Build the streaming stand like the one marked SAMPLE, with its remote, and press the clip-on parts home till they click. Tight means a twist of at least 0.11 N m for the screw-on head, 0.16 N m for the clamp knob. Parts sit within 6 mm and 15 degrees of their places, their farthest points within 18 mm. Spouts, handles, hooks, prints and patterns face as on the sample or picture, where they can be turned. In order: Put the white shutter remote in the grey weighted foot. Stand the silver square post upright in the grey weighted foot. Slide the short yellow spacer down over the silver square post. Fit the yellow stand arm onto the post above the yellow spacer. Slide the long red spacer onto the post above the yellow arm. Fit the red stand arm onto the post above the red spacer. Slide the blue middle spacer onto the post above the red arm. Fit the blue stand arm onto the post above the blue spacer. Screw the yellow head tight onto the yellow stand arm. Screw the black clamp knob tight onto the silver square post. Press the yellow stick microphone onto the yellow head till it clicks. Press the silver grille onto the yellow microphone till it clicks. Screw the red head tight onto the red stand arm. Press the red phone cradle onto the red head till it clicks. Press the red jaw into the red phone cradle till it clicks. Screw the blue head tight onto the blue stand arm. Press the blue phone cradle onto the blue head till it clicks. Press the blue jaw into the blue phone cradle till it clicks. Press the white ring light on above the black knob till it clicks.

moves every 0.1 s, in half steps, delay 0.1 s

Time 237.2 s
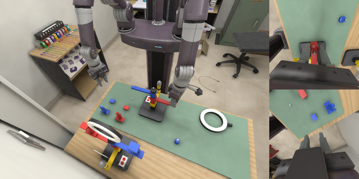C551 R433642381500600500427500432033e447524411 L536655344494600495439492421035e547535379

hold
L501486501
L502468504
L497452503
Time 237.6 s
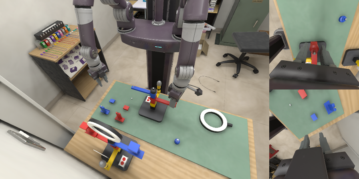C551 R433642381500600500427500432033e447524411 L536654344494600495439492421039e547534379

L489446498
L467456486500498500486
L438476469501498499500
L411492460504498498500
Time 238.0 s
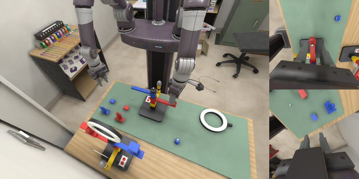C551 R433642381500600500427500432033e447524411 L533644343494600494439492421035e547528383

L394498458
L383498467503496500500
L378498481
L377498497503496500500
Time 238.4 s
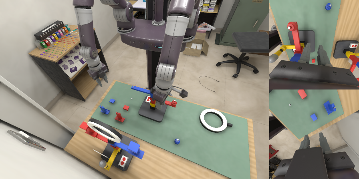C551 R433642380500600500427500432033e447524411 L512644335496600497441495420025e535533378

L376498510
L376498518500498500500
L376500524500498500500
L379510524501494499500
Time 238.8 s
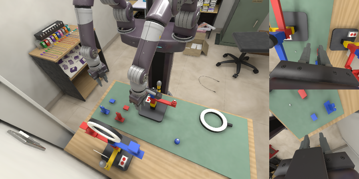C551 R433642381500600500427500432033e448524411 L487644335497600498442497419025e521539378

L383528522501488499500
L397552519501484499500
L418572514500482500500e442592495
L444576507501482501500e457582493
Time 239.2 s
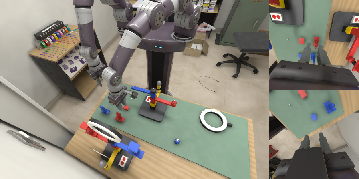C551 R433642381500600500427500432033e448524411 L463649340500600499448500415025e506552379

L468562502500486503500e471564492
L487540502499492501500
L499518501499496501500
hold
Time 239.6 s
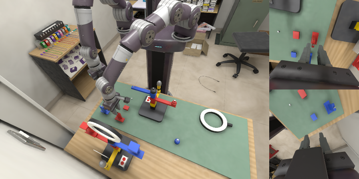C551 R433643381500600500427500432033e447524411 L455662341501600500457500410025e500566378

hold
hold
hold
hold
L503498500
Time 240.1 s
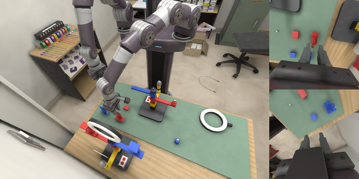C551 R433642381500600500427500432033e447524411 L455663341500600500457500410025e500566378

hold
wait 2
L504520504
L506542508
L506558508
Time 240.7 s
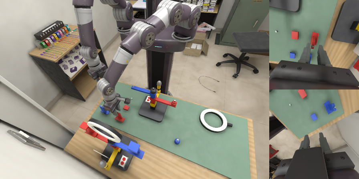C551 R433642381500600500427500432033e447524411 L455665341500600500457500410025e499567378

L503560503
L503552500
L503536500
L501516501
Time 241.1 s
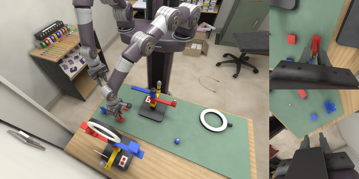C551 R433642381500600500427500432033e447524411 L455677341501600500457500410025e499577377

L503506503499500501475
L501500501
hold
hold
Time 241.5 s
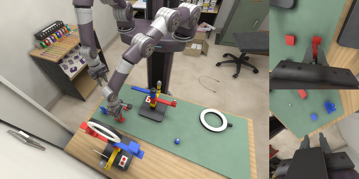C551 R433642381500600500427500432033e447524411 L455679341500600499457499410014e499580377

L503494500
L507478501501496501500
L513458501501490501500
L531454496500472500500
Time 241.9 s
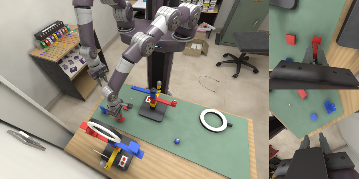C551 R433643381500600500427500432033e447524411 L456676341499600500459500409014e499578377

L551458493500454500500
L570462489500438500500
L579460486501426501500
L582460486501422501500
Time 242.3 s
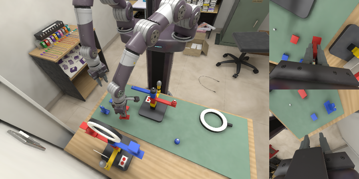C551 R433642381500600500427500432033e447524411 L466668339499600499493499400014e504565376

L582460486501420501500
L583462487501420501500
L582462486501422501500
L582462486503422500500
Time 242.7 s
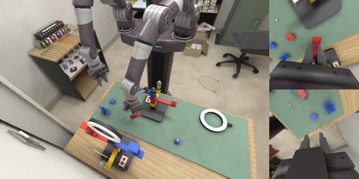C551 R433642381500600500427500432033e447524411 L483660336497600499548500412014e513552373

L580462487503420500500
L580462490500420500500
L579462495500422500500
L578462499501422501500
